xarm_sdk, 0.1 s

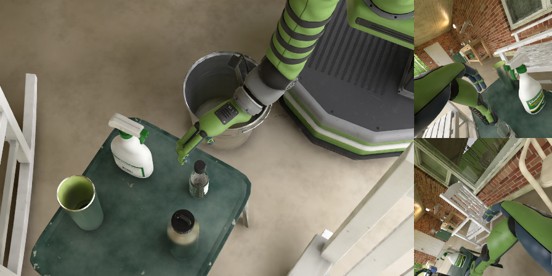R 626 -2 736, -22 97 -14, 98 21 -6, 118, tips 15 -28 141, 23 110 144, 6 110 144. L 331 713 681, 21 30 -93, -42 -83 -36, 66, tips 15 0 145, 23 -81 144, 6 -82 144. Camera 161 1153 1834, 13 -37 -92, -92 -40 3
right.set_servo_cartesian([626.2, -1.7, 735.8, -155.8, -81.0, 78.2])
right.set_gripper_position(850)
right.move_thumb(15.1, -27.7, 140.8)
right.move_index(23.2, 110.2, 143.8)
right.move_middle(6.2, 110.4, 143.8)
left.set_servo_cartesian([330.6, 712.7, 681.4, -158.7, -2.5, -27.7])
left.set_gripper_position(477)
left.move_thumb(15.4, -0.2, 144.9)
left.move_index(23.1, -81.4, 143.8)
left.move_middle(6.0, -81.5, 143.8)

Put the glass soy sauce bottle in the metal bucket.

right.set_servo_cartesian([626.2, -1.6, 735.8, -156.1, -81.1, 78.5])
left.set_servo_cartesian([318.8, 720.3, 670.2, -158.5, 0.0, -28.2])
left.set_gripper_position(476)
left.move_thumb(15.1, 0.5, 145.4)
left.move_index(23.0, -81.4, 143.9)
left.move_middle(6.0, -82.2, 143.8)
